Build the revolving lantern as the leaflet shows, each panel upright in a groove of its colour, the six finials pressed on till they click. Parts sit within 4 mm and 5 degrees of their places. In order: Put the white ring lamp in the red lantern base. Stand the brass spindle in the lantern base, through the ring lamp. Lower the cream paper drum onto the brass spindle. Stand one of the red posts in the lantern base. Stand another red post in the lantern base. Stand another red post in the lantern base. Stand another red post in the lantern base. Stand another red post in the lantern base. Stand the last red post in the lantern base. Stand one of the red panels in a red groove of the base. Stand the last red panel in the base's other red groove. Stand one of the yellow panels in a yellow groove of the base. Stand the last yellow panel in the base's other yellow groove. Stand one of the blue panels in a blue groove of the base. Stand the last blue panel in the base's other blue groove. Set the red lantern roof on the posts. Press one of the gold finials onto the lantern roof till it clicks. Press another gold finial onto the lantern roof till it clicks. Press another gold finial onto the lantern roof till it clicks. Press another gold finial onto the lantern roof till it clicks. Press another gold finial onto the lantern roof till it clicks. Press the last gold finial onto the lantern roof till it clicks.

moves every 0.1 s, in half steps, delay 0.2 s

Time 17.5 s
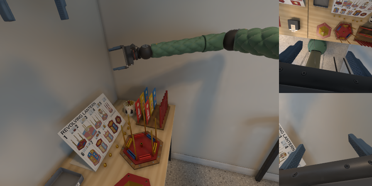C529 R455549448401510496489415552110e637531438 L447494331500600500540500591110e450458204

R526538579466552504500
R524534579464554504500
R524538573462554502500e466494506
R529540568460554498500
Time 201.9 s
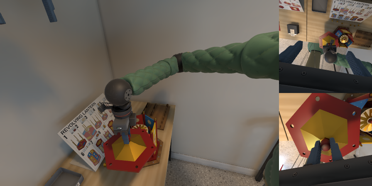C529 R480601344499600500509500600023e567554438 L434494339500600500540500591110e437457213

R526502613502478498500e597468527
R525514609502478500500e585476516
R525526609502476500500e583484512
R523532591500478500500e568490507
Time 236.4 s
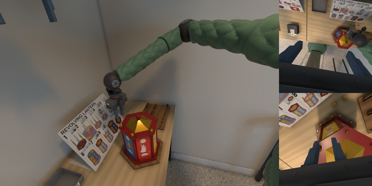C529 R462615395500600500569500572030e572515443 L434494339500600500540500591110e438457213

R493512552502540500500
R493522552500542500500
R494530550500540502500
R494542548502540502500
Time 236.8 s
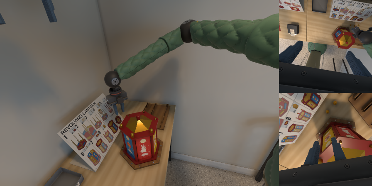C529 R461618407500600500587500549030e574517444 L434494339500600500540500591110e437457213

R496560544502540500500e474530495
R496582538500538500500e464534492
R497584526500530500500
R497574512500520500500
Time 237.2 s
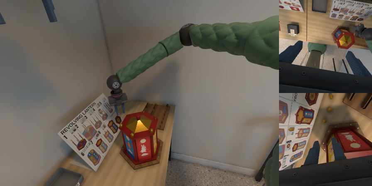C529 R459628415500600500597500526030e573521444 L434494339500600500540500592110e437457212

R498542502502510502500
R504520498502504502500
hold
hold
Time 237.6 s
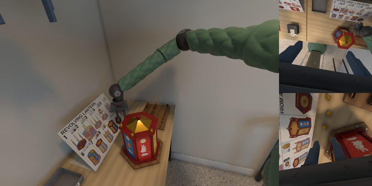C529 R459642418500600500599500513030e569527443 L434494339500600500540500591110e438458213

hold
R498516500
R496538502
R498554502e459534486
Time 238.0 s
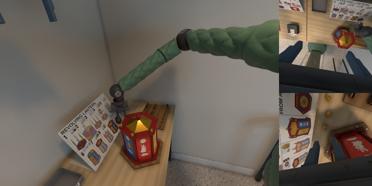C529 R459643418499600500599501513030e569528443 L434494339500600500540500591110e438458213

R498554498500500500500e461532486
R502556498e463534486
R504558496e465542486
R500554498e469536486
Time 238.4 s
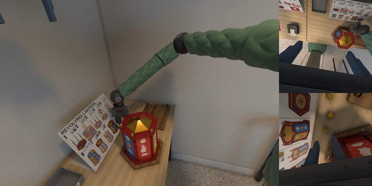C529 R458656419500600500599500513030e565533441 L434495339500600500540500591110e437457212

R500554496
R502558498
R502556498
R502550498
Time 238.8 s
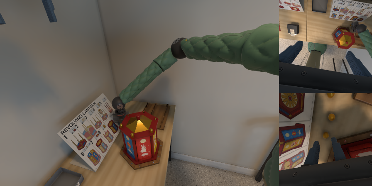C529 R458668419500600500599500513030e561539439 L434494339500600500540500592110e438457213

R500540496e467534482
R500522498e475520487
R500504498
hold
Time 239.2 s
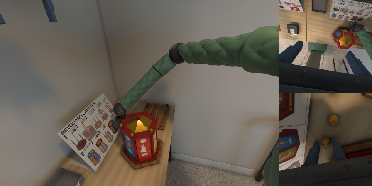C529 R458677419500600500599500513030e558544438 L434494339500600500540500591110e438457212

hold
R502496496500500500469
hold
hold
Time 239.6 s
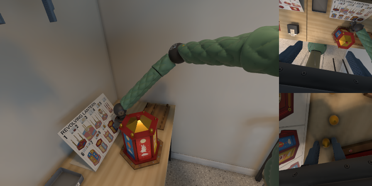C529 R458677419500600500599500513030e558544438 L434494339500600500540500591110e438457212

hold
R500490498
R502466498
R502438498
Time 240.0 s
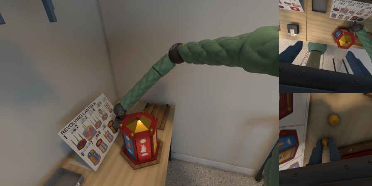C529 R458677419500600500599500513017e558544438 L434494339500600500540500591110e438457213

R502406498e512466509
R502388498e515450511
R500374498e517446511
R504380496500498498500e520454509
